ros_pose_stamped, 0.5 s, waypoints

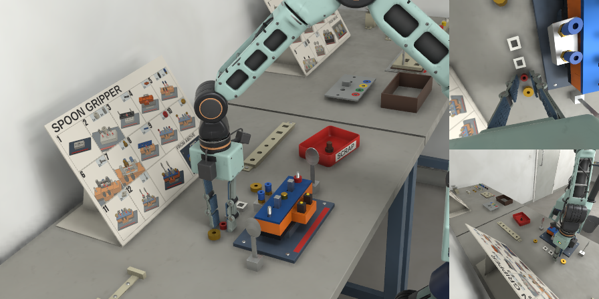R 550 98 23, 0 0 -100, -98 18 0, 30. Base. Camera 122 1139 814, 32 -82 -48, -94 -32 -8
pose: {position: {x: 0.5497, y: 0.0981, z: 0.0230}, orientation: {x: -0.642, y: 0.767, z: 0.002, w: 0.000}}
gripper: {position: 0.0300}
base: {forward: 0.0000, left: 0.0000, turn_left: 0.000}

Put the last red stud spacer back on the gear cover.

pose: {position: {x: 0.5496, y: 0.0981, z: 0.0232}, orientation: {x: -0.642, y: 0.767, z: 0.002, w: 0.001}}
gripper: {position: 0.0090}
base: {forward: -0.0001, left: 0.0001, turn_left: 0.000}
